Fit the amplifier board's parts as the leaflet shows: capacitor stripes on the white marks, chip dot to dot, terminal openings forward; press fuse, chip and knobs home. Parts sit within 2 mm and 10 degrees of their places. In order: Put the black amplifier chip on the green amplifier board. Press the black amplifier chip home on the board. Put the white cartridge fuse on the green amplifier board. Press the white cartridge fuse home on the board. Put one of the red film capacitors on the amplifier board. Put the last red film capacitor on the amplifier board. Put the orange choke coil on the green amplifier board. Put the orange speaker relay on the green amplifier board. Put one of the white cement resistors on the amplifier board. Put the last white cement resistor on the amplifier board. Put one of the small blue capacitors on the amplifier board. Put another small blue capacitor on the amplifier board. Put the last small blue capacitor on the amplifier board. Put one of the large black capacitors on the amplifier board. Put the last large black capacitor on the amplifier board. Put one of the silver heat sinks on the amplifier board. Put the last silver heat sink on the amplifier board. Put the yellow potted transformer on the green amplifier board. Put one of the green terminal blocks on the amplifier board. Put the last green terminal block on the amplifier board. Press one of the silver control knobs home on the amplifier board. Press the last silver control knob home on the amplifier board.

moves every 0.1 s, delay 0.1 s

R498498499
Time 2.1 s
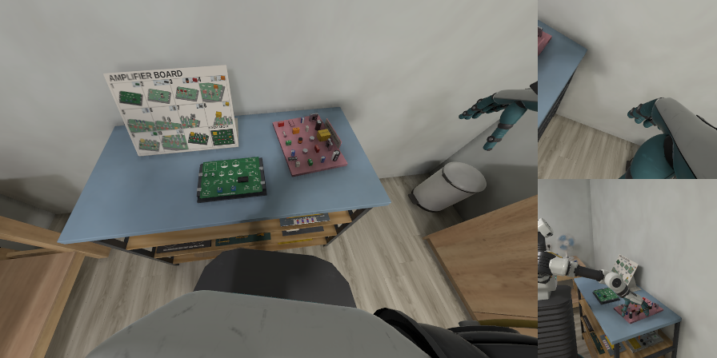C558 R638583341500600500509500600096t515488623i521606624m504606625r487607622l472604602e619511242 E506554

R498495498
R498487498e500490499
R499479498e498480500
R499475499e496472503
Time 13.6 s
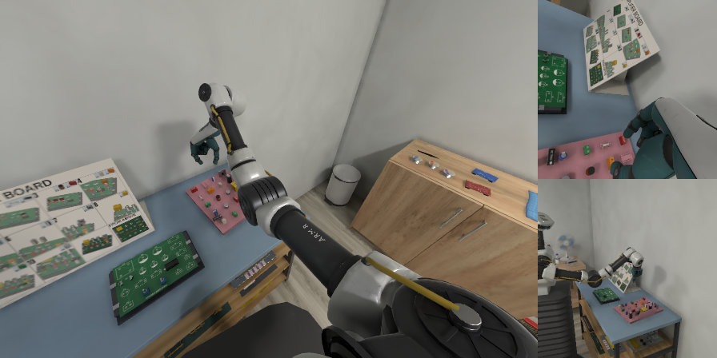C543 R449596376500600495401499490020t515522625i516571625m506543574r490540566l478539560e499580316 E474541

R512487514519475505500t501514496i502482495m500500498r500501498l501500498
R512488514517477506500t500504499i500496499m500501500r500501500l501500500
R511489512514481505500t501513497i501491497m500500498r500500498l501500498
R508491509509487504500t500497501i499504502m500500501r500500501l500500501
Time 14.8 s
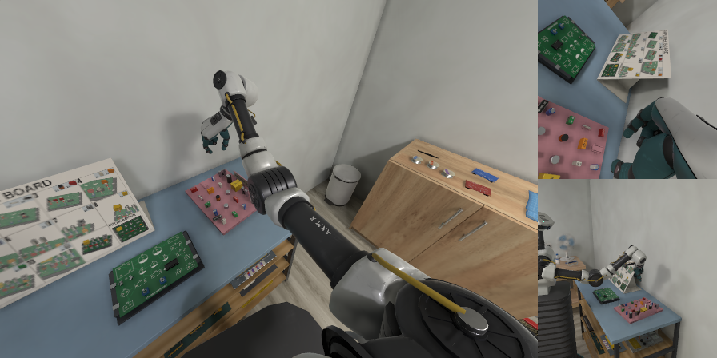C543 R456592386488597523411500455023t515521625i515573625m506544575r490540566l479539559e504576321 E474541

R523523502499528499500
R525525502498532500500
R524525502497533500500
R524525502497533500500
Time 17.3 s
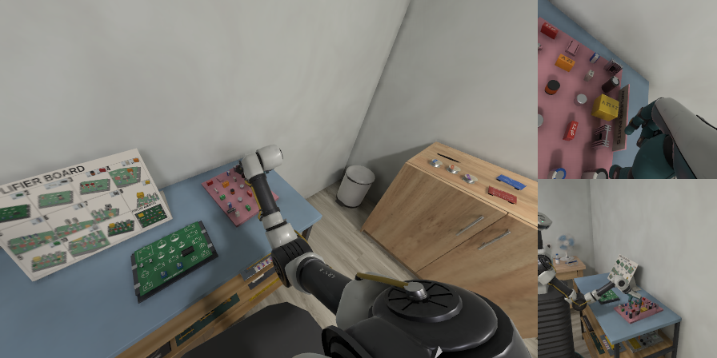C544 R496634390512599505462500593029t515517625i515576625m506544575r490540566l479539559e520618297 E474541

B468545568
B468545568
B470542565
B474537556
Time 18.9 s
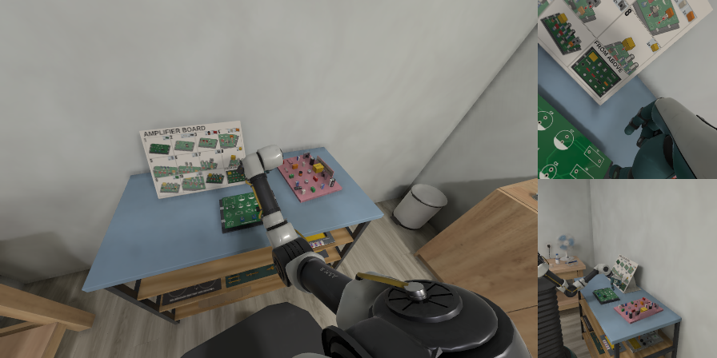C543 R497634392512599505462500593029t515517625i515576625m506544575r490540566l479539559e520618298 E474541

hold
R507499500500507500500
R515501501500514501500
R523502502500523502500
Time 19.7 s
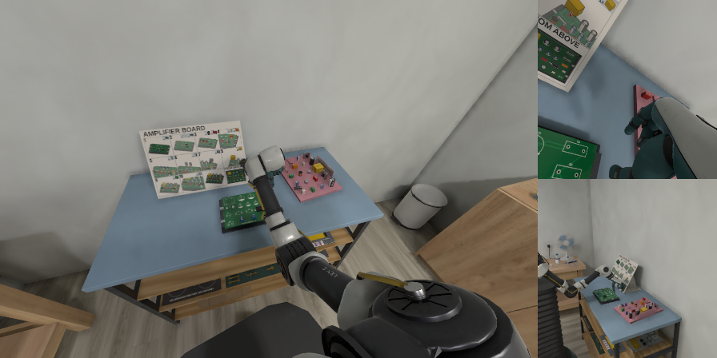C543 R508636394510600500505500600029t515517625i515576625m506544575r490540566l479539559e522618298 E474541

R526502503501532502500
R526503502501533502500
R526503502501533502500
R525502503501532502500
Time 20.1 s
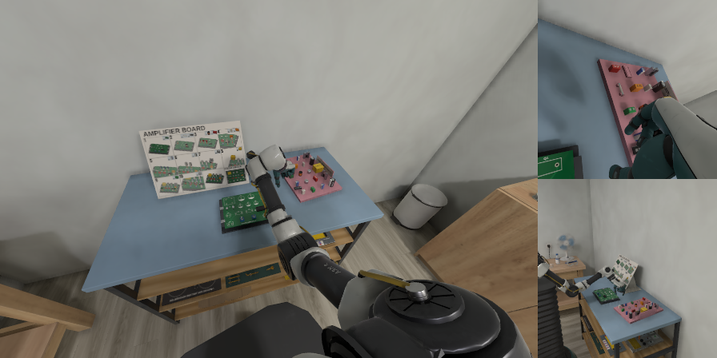C543 R518638395506600497547500588029t515517625i515576625m506544575r490540566l479539559e523617301 E474541

R525503503502532501500
R525504502502532501500
R526504502502532501500
R526504502502532501500
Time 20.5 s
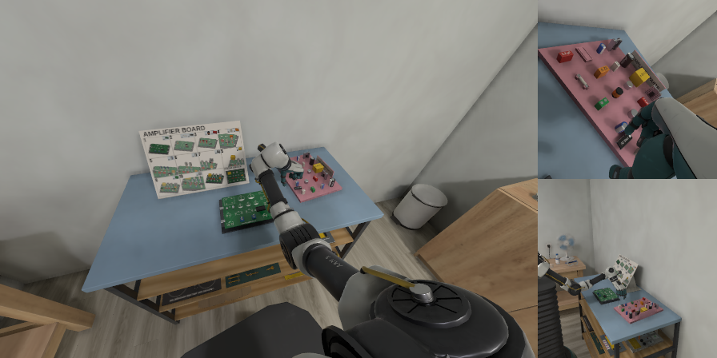C543 R528640396502600497580500561029t515517625i515576625m506544575r490540566l479539559e524613305 E474541

R524505502502530501500
R520506501502523501500
R515508500501515500500
R508506499
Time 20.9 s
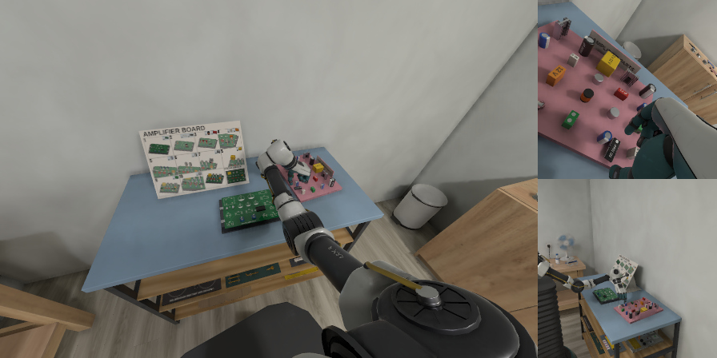C543 R537643398500600499596500528029t515517625i515576625m506544575r490540566l479539559e526607311 E474541

hold
R500498499501500500500
hold
hold
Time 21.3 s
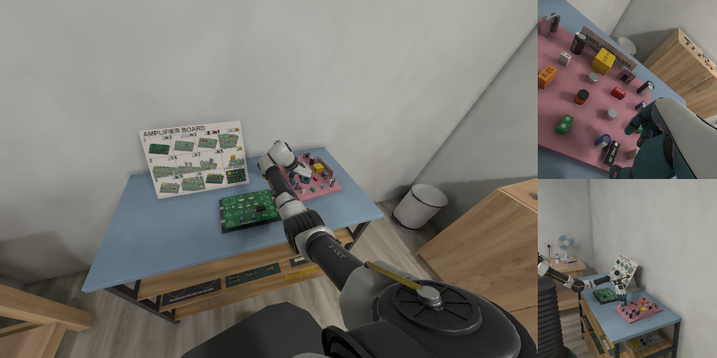C543 R538644398500600500597500525029t515517625i515576625m506544575r490540566l479539559e526606312 E474541

R499502499
R499507499500501500500
R499510499500502500500
R499510499500502500500
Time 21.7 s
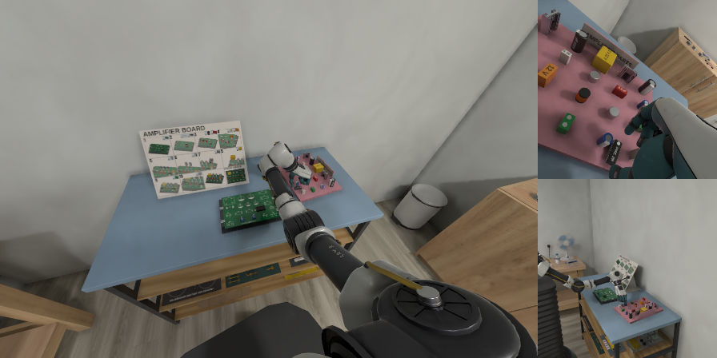C543 R538646398500600500597500524029t515517625i515576625m506544575r490540566l479539559e526607312 E474541

R499510499
R499509498
R500505498
hold
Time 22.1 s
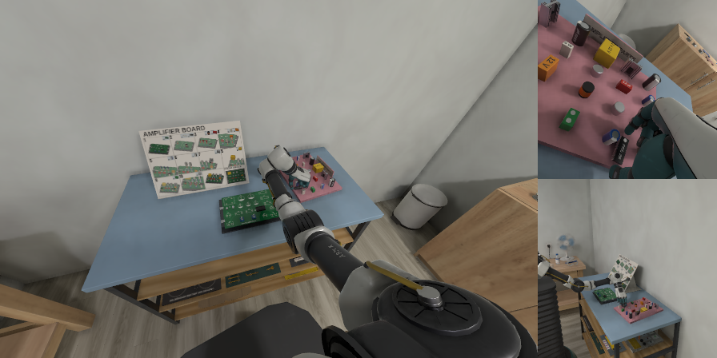C543 R538651398500600500597500523029t515517625i515576625m506544575r490540566l479539559e526606312 E474541

hold
Rt500506500i500495500
hold
Rt500506500i500495500
Rt500505500i500495500
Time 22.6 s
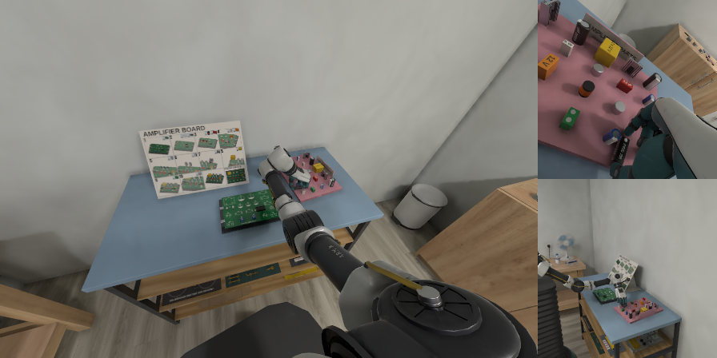C543 R538651398500600500597500523023t515521625i515573625m506544575r490540566l479539559e526607312 E474541

Rt500505500i500495500
Rt500502499i500497499
Rt501507498i501492498m500500498r500500499l500500499
Rt501513497i501487497m500500497r500500497l501500497
R499497499t501515497i501486497m500500497
R498490498500495500500m500500497r500500497l501501497
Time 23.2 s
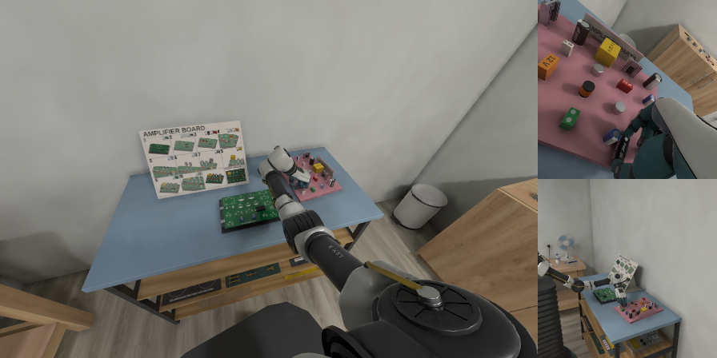C543 R538651398500600500597500523018t515524624i515570625m506544573r490540565l479539558e526606312 E474541

R497482497500489500500i502486497m500500497r500500497l501500498
R494477494500479500500m500500497l500500498
R490477491500471500500m500500497r500500497l500500498
R486480488500466500500
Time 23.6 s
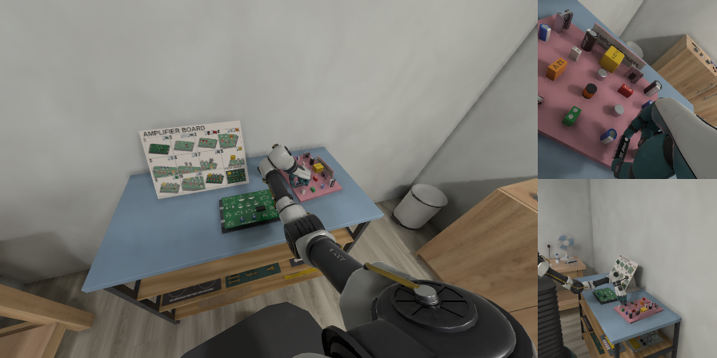C543 R537646397500600500593500536018t515524624i515570625m507544569r490540561l479539555e527610309 E474541

R485482487500465500500m500500497r500501497l500501498
R483484487500465500500
R482485486500465500500m500500497l500501498
R481487486500465500500m500501498r499501499
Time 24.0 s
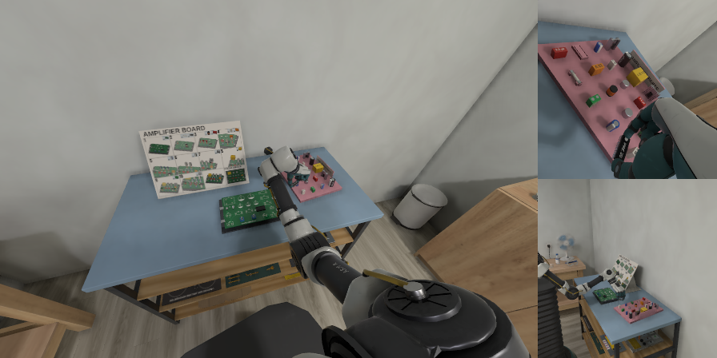C543 R531639393500600500567500574018t515524624i515570625m507544566r490541558l479540553e532619301 E474541

R481488485500465500500
R483489486500472501500
R485490488500479501500m500501499r500501499l500501499
R490493492500488500500
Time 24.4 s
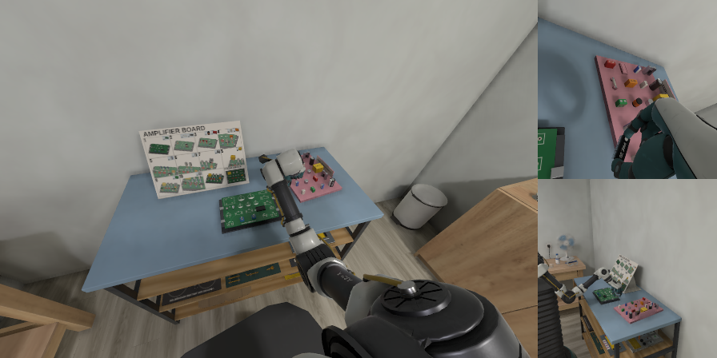C543 R524635388501600500529500596018t515524624i515570625m507545564r490542557l478541551e536623295 E474541

R495496496500495500500
hold
R500499499
hold
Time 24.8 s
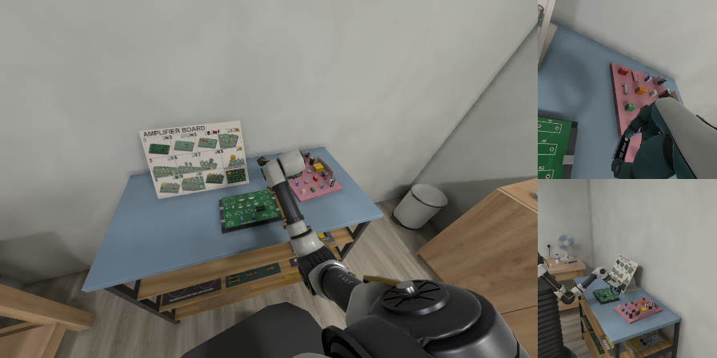C543 R522634386500600500518500598019t515524624i515570625m507546563r490542556l478542551e536624294 E474541

hold
hold
B499498503
B497494507
B494490512
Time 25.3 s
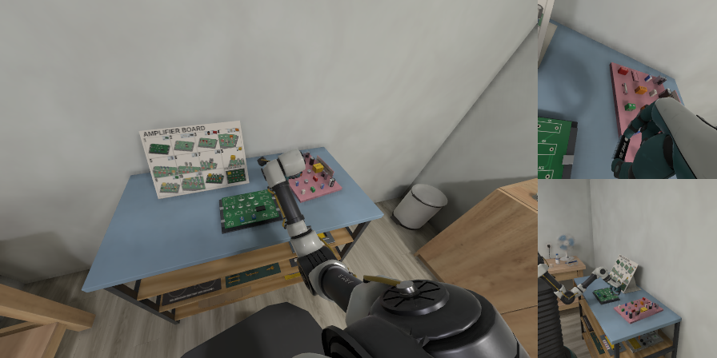C543 R522634386500600500519500598019t515524624i515570625m507546563r490542556l478542551e536624294 E474541

B492486518
B490482523
B489477528
B487473533
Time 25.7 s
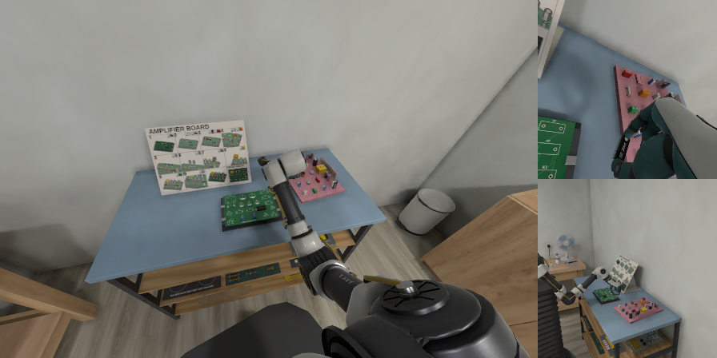C543 R522634386500600500519500598019t515524624i515570625m507546563r490542556l478542551e537624294 E474541

B485470537
B483466541
B482464544
Rt500515496r500501500 B480460549
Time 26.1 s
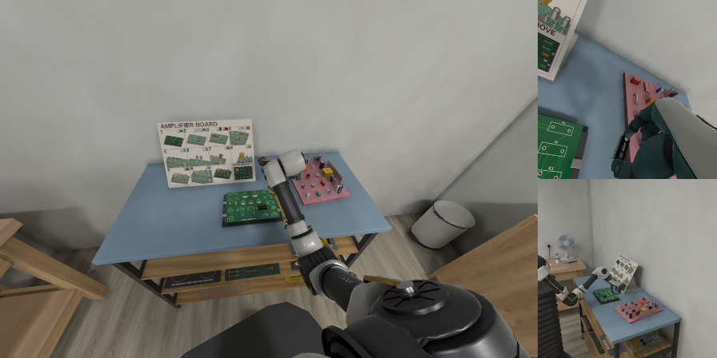C543 R522634386500600500519500598019t515524624i515570625m507546563r490542556l478542551e537624294 E474541

B479458551
B479456553
B478454556
B478454556
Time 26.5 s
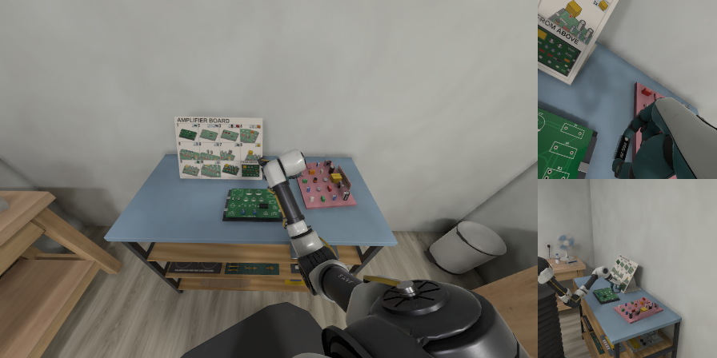C543 R522634386500600500519500598018t514525624i515570625m507546563r490543556l478542551e537624295 E474541

B477453557
B477453558
B477453558
B477453558
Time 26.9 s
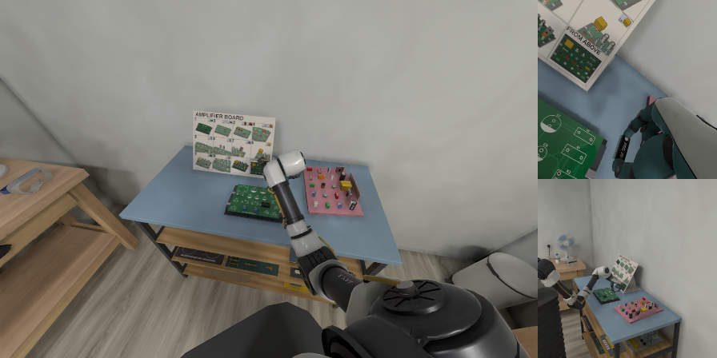C543 R522634386500600500519500598018t514525624i515570625m507546563r490543556l478542551e536624294 E474541

B478454555
B479455555
B479457553
B480459550
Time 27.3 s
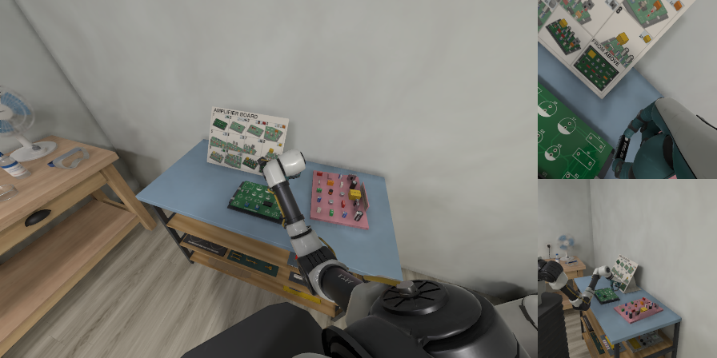C543 R522634386500600500519500598018t514525624i515570625m507546563r490543556l478542551e536624295 E474541

B481461547
B483465543
B484468539
B485472535
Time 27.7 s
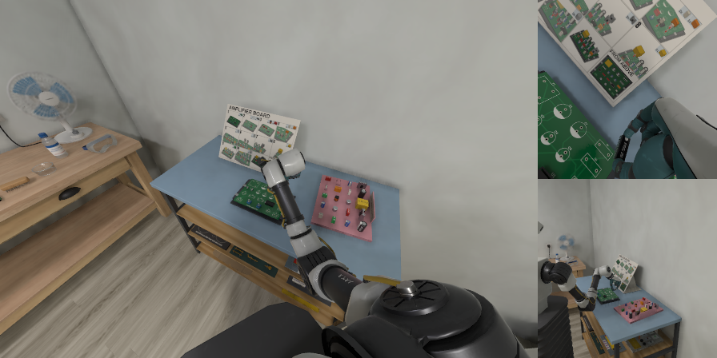C543 R522634386500600500519500598018t514525624i515570625m507546563r490543556l478542551e535624294 E474541

B487475530
B489479526
Rt502514497 B492483521
B494488516
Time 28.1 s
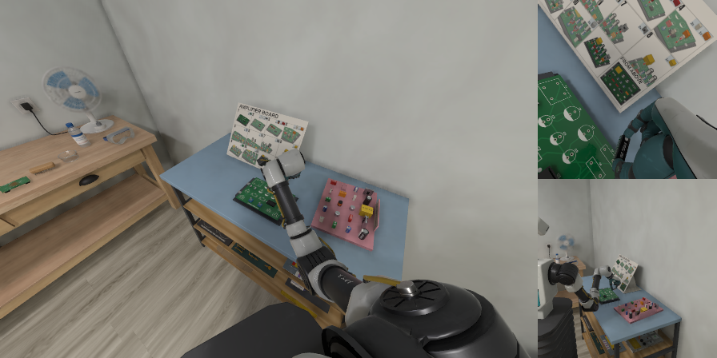C543 R521634386500600500519500598018t514525624i515570625m507546563r490543556l478542551e535624294 E474541

B496492510
hold
hold
hold
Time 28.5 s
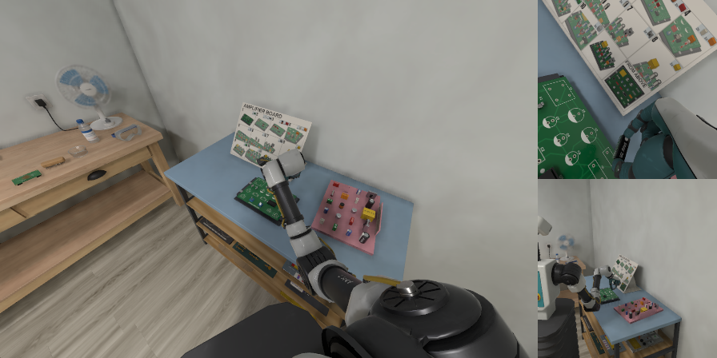C543 R521634386500600500519500598018t515525624i515570625m507546563r490543556l478542551e535624294 E474541

hold
hold
R496501495500491500500
R490504490500482500500
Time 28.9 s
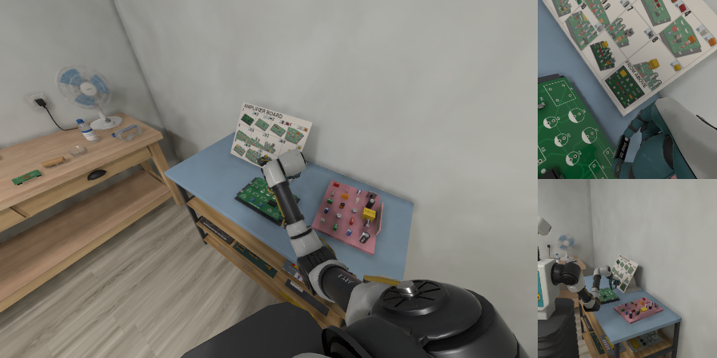C543 R522634386500600500519500598018t515525624i515570625m507546563r490543556l478542551e536624294 E474541

R486507486500473500500
R485507486500469500500
R486508486500466500500
R486508487500466501500
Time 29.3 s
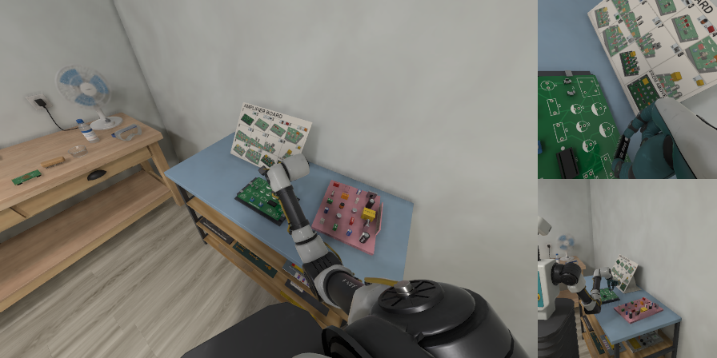C543 R518637382501600500488500599018t515525624i515570625m507546563r490543556l478542551e541626291 E474541

R486508487500466501500
R485508487500467501500
R485509486500466501500
R486510487500467501500
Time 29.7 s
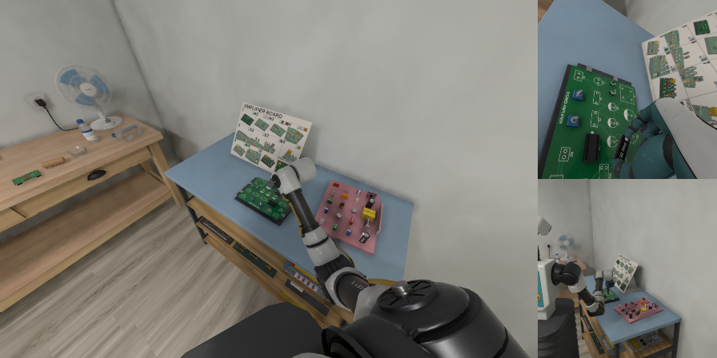C543 R512641378500600500446500584018t515525624i515570625m507546563r490543556l478542551e548626290 E474541

R490511489500475501500
R493510492500484501500
R495507495500492500500
R497503497500496500500
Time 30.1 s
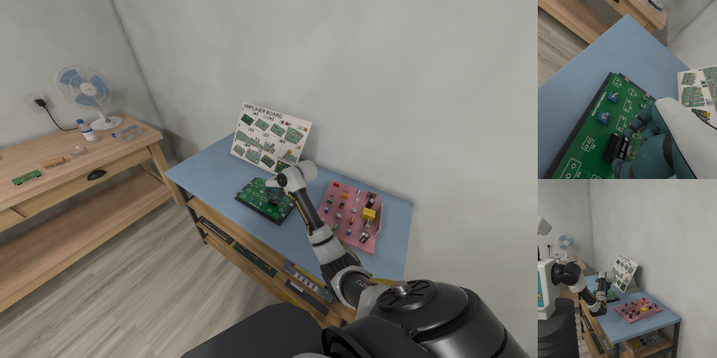C543 R508645374500600500420500560018t515525624i515570625m507546563r490543556l478542551e552625290 E474541

R498500498
hold
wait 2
R499499499501501500500
R499500499502502499500
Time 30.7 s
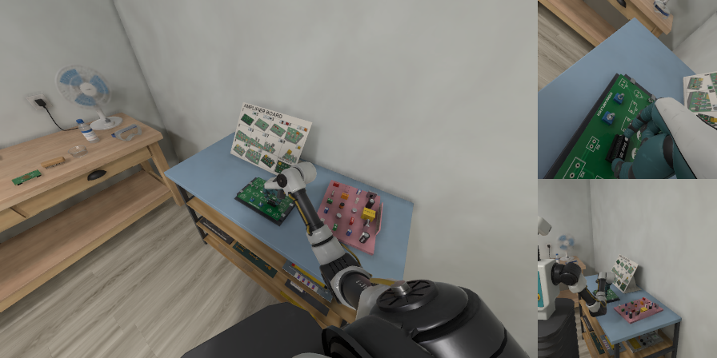C543 R507647373500600500418500557018t515525624i515570625m507546563r490543556l478542551e551625290 E474541

R499501498
R499501498
R499501499501500500500
R499502499
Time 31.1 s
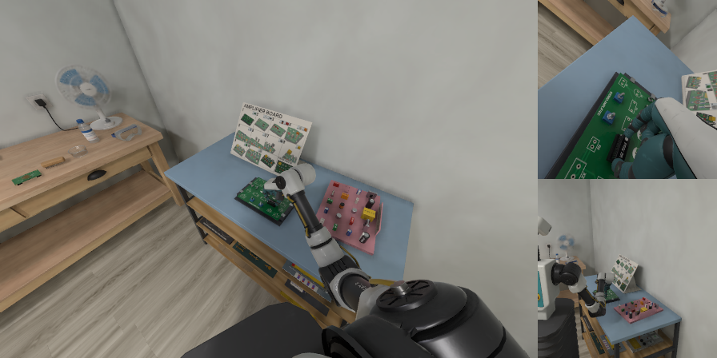C543 R507647373500600502419499559018t515525624i515570625m507546563r490543556l478542551e551626289 E474541

R500503499
R500503499
R500503499
hold
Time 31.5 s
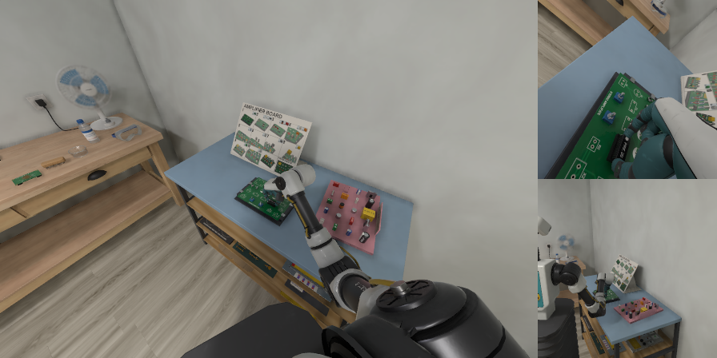C543 R507648374500600503419499559018t515524624i515570625m507546563r490543556l478542551e551626289 E474541

R499503499
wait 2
R500499499
R500496499
R500496499
R499496499
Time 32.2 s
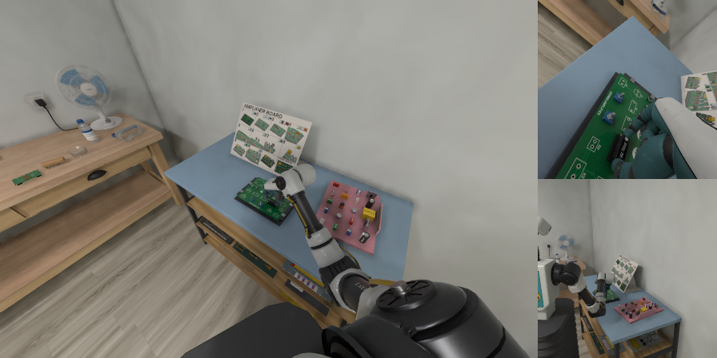C543 R507647373500600502419499559018t515524624i515570625m507546563r490543556l478542551e551626289 E474541

hold
hold
hold
R499498498502500499500
R499499498503501497500
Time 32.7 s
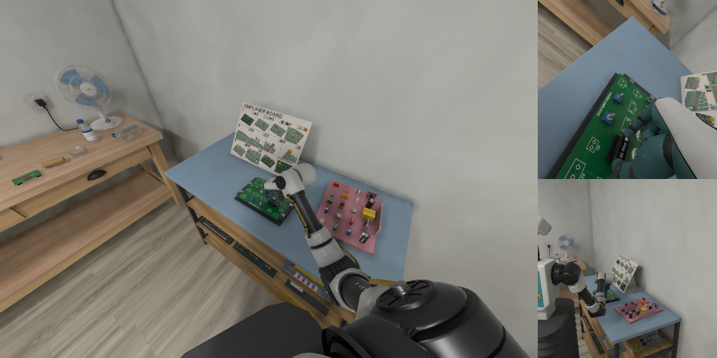C543 R507647373500600502419499559018t515524624i515570625m507546563r490543556l478542551e551626289 E474541

R499500498
R499501499
R500501499
R500502499
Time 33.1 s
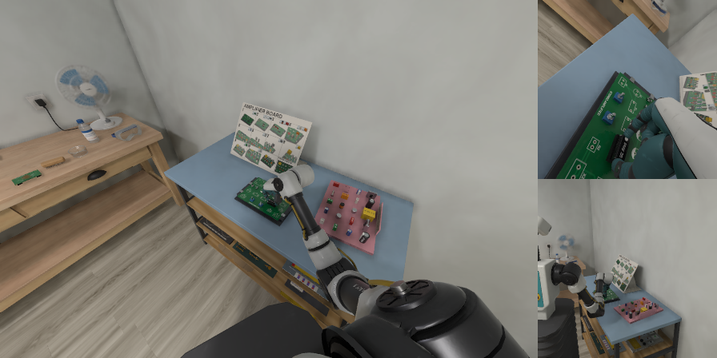C543 R507647373503600505419500559018t515524624i515570625m507546563r490543556l478542551e549627288 E474541

R500502498
R500503499
hold
hold
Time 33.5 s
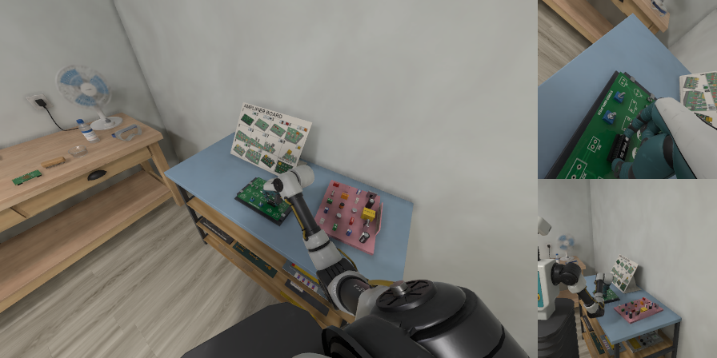C543 R507648373503600505419499559018t515524624i515570625m507546563r490543556l478542551e549627288 E474541

hold
R500499499
R500495498
hold
R499496499
hold
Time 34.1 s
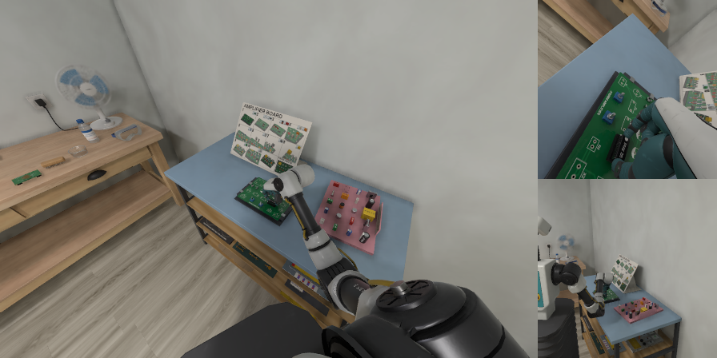C543 R507647373503600505420500559018t515524624i515570625m507546563r490543556l478542551e549627288 E474541

hold
hold
R500498498501500500500
R500499498502500499500
R500500498
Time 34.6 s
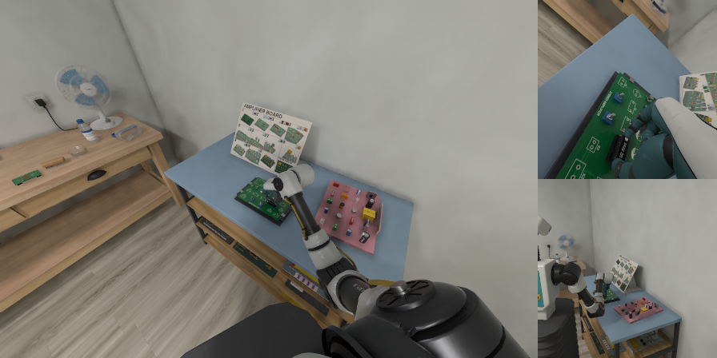C543 R507647373503600505419499559018t515524624i515570625m507546563r490543556l478542551e549627288 E474541

R499501498
R499502498
R499502499
R499502499
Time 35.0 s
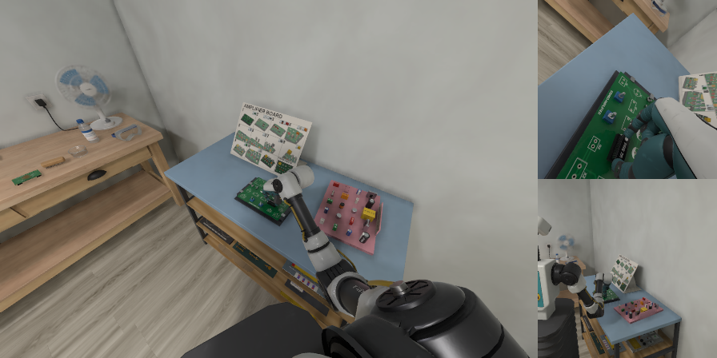C543 R507647373504600507420499559018t515524624i515570625m507546563r490543556l478542551e549628287 E474541

R499503499
hold
hold
R499498499
R499495499
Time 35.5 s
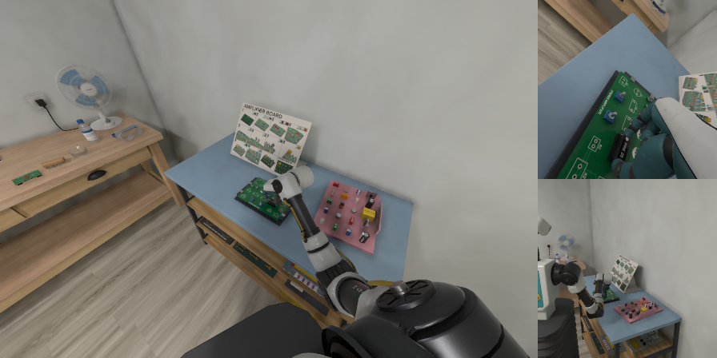C543 R507648373504600507420499559018t515524624i515570625m507546563r490543556l478542551e548628287 E474541

R499495499
hold
hold
hold
R500498499500499500500
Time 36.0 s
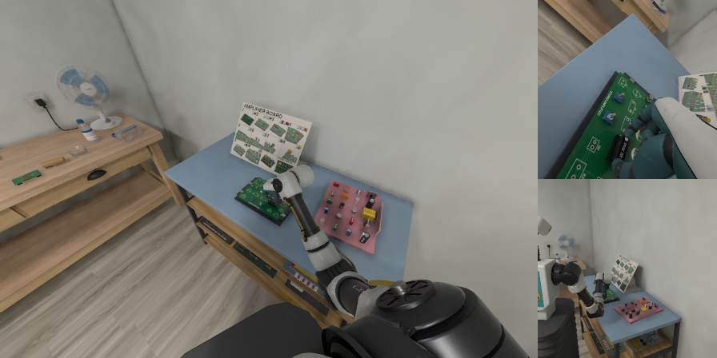C543 R507647373504600506420499559018t515524624i515570625m507546563r490543556l478542551e548627287 E474541

R500499500500499501500
R500500500
R500501500
R500501499
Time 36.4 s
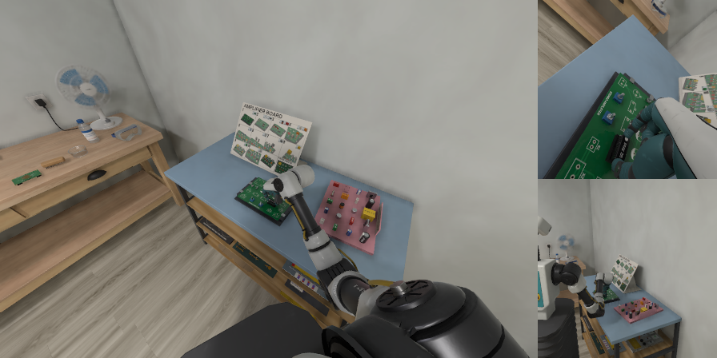C543 R507647373503600506419499559018t515524624i515570625m507546563r490543556l478542551e549627287 E474541

R500501499
R499502499
R499503499
hold
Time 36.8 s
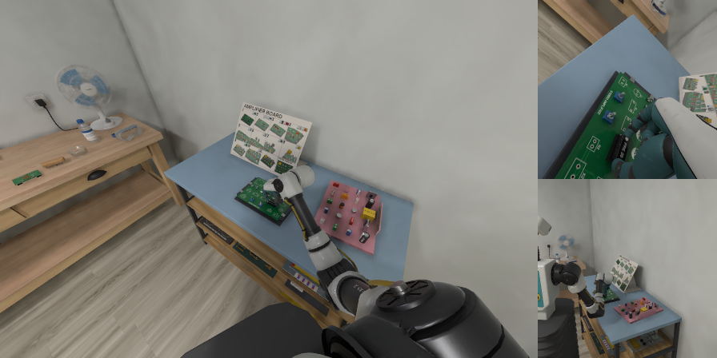C543 R507648373503600506419499559018t515524624i515570625m507546563r490543556l478542551e549627288 E474541

hold
R500498499
R500495499
R500495499
hold
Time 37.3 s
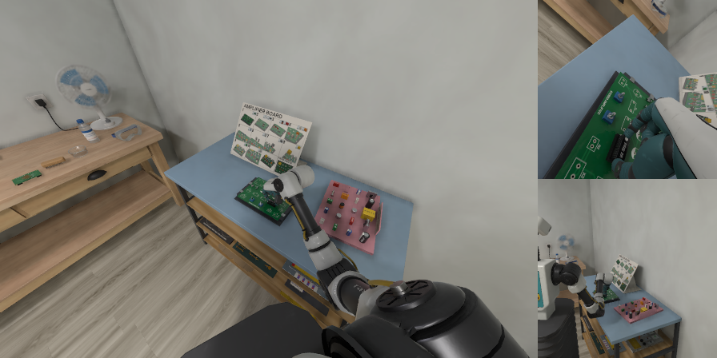C543 R507647373503600506419499559018t515524624i515570625m507546563r490543556l478542551e549627288 E474541

hold
hold
R500498499499500501500
R500499499498499502500
R500500499
